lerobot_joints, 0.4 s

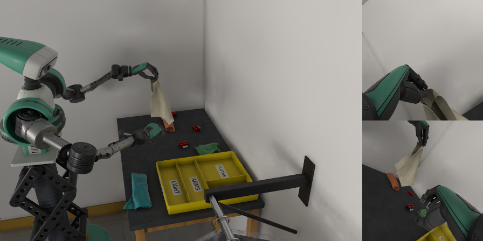R joints 76 48 -95 101 32 -5 46, 548 -12 177, 35 45 -82, 52 63 57, 36, tips 15 21 124, 21 72 126, 4 72 125, -13 73 122, -28 75 109. L joints 28 51 -11 119 21 -43 37, 597 265 397, 78 -9 -62, -61 7 -79, 0, tips 13 -36 125, 20 -50 125, 4 -51 125, -12 -47 122, -27 -49 109. Torso joints 346. Base. Camera 406 -1528 1069, 16 87 -47, 98 -19 -3
{"right_j1.pos": 75.9, "right_j2.pos": 48.1, "right_j3.pos": -94.7, "right_j4.pos": 101.0, "right_j5.pos": 31.9, "right_j6.pos": -5.2, "right_j7.pos": 45.8, "right_grip.pos": 37, "right_thumb_x.pos": 15.1, "right_thumb_y.pos": 21.5, "right_thumb_z.pos": 124.4, "right_index_x.pos": 21.2, "right_index_y.pos": 72.3, "right_index_z.pos": 125.6, "right_middle_x.pos": 3.6, "right_middle_y.pos": 72.5, "right_middle_z.pos": 125.2, "right_ring_x.pos": -12.9, "right_ring_y.pos": 73.1, "right_ring_z.pos": 121.9, "right_little_x.pos": -27.6, "right_little_y.pos": 74.6, "right_little_z.pos": 109.2, "left_j1.pos": 28.2, "left_j2.pos": 50.9, "left_j3.pos": -11.2, "left_j4.pos": 119.1, "left_j5.pos": 20.5, "left_j6.pos": -42.7, "left_j7.pos": 36.6, "left_grip.pos": 0, "left_thumb_x.pos": 13.3, "left_thumb_y.pos": -36.4, "left_thumb_z.pos": 124.8, "left_index_x.pos": 19.6, "left_index_y.pos": -50.2, "left_index_z.pos": 125.3, "left_middle_x.pos": 3.5, "left_middle_y.pos": -50.7, "left_middle_z.pos": 125.5, "left_ring_x.pos": -12.3, "left_ring_y.pos": -47.1, "left_ring_z.pos": 121.7, "left_little_x.pos": -27.5, "left_little_y.pos": -49.2, "left_little_z.pos": 109.4, "t1.pos": 345.6, "forward.pos": 0.0, "left.pos": 0.0, "turn_left.pos": 0.0}

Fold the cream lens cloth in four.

{"right_j1.pos": 76.1, "right_j2.pos": 48.0, "right_j3.pos": -94.8, "right_j4.pos": 100.8, "right_j5.pos": 32.0, "right_j6.pos": -5.1, "right_j7.pos": 45.9, "right_grip.pos": 38, "right_thumb_x.pos": 15.2, "right_thumb_y.pos": 21.3, "right_thumb_z.pos": 124.5, "right_index_x.pos": 21.2, "right_index_y.pos": 72.8, "right_index_z.pos": 125.6, "right_middle_x.pos": 3.6, "right_middle_y.pos": 72.5, "right_middle_z.pos": 125.1, "right_ring_x.pos": -12.8, "right_ring_y.pos": 73.1, "right_ring_z.pos": 121.9, "right_little_x.pos": -27.6, "right_little_y.pos": 74.7, "right_little_z.pos": 109.2, "left_j1.pos": 28.3, "left_j2.pos": 50.9, "left_j3.pos": -11.3, "left_j4.pos": 118.9, "left_j5.pos": 20.6, "left_j6.pos": -42.6, "left_j7.pos": 36.5, "left_grip.pos": 0, "left_thumb_x.pos": 16.5, "left_thumb_y.pos": -57.4, "left_thumb_z.pos": 117.1, "left_index_x.pos": 19.5, "left_index_y.pos": -38.7, "left_index_z.pos": 120.4, "left_middle_x.pos": 4.6, "left_middle_y.pos": -46.0, "left_middle_z.pos": 123.0, "left_ring_x.pos": -12.2, "left_ring_y.pos": -47.5, "left_ring_z.pos": 121.9, "left_little_x.pos": -27.4, "left_little_y.pos": -49.7, "left_little_z.pos": 109.4, "t1.pos": 345.6, "forward.pos": -1.1, "left.pos": 0.0, "turn_left.pos": 0.0}
